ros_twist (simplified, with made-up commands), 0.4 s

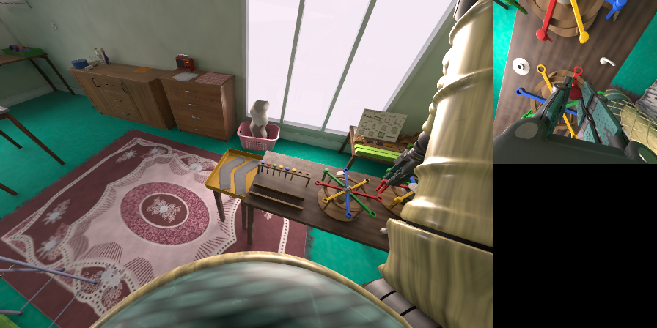R 504 -737 279, 1 0 -100, -94 34 -1, 20. Base. Head -8 46. Camera 130 -12 870, 69 -9 -72, -14 -99 0

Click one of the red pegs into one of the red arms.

twist: {linear: {x: -0.023, y: -0.029, z: -0.053}, angular: {x: 0.00, y: 0.00, z: -0.28}}
gripper: {position: 0.000}
cmd_vel: {linear: {x: 0.000, y: 0.000}, angular: {z: 0.000}}
head: {pan: 0.00, tilt: 0.00}
